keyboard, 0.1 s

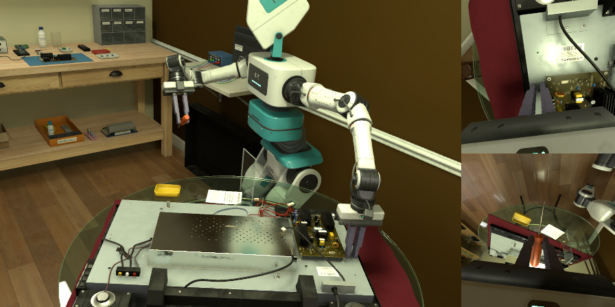R -160 639 1693, 20 82 -54, 93 0 36, 26. L 426 813 1081, 0 100 0, -100 0 -5, 12. Base. Camera 888, 3 42 91, 100 -6 0

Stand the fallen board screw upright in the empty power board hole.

R> x25
